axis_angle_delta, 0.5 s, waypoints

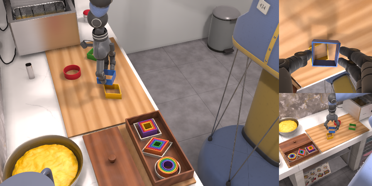R 754 -266 105, -6 1 -100, -63 -77 3, 63, tips 0 -43 176, 15 42 178, -15 42 178. Base. Camera 1139 753 958, -35 -66 -67, -88 47 0

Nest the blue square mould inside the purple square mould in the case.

position: -1.8 16.7 0.0; rotation: 0.02 0.09 -1.00 33.3; gripper: 4.8; thumb: 0.0 0.4 -0.1; index: 0.0 -0.3 -0.1; middle: 0.0 -0.3 0.0
base: 0.0 0.0 0.0
